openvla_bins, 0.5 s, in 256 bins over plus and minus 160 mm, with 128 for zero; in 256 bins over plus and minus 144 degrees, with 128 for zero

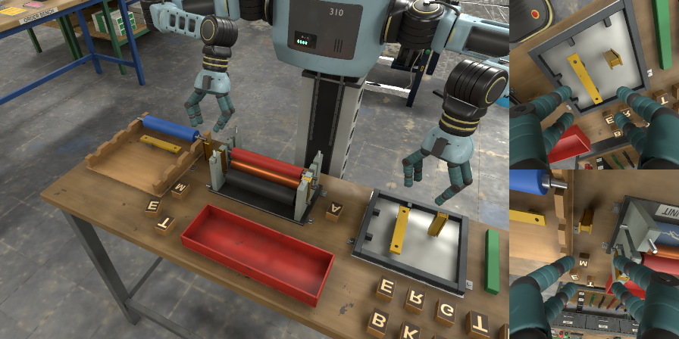R -119 -120 870, -17 92 37, 95 24 -17, 44, tips 19 -30 131, 19 30 131, -19 29 131, -19 -30 131. L 359 36 693, -6 82 57, 61 48 -63, 51, tips 19 33 131, 19 -34 131, -19 -34 131, -19 33 131. Base. Camera 1469, -1 -74 -67

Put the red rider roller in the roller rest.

199 147 87 142 95 103 100 128 128 128 128 128 128 128 128 128 128 128 128 69 87 140 131 160 151 118 128 128 128 128 128 128 128 128 128 128 128 128 128 128 128
